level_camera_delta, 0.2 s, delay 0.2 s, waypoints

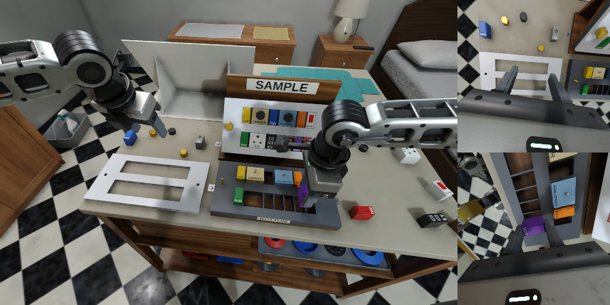R 183 421 248, 0 100 0, 13 0 99, 43. L -191 328 366, 9 94 33, 97 0 -26, 62. Base. Head -8 48. Camera 507, 0 75 66, 100 0 0

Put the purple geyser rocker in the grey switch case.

R498501500500500500490 L500499500 B500500500
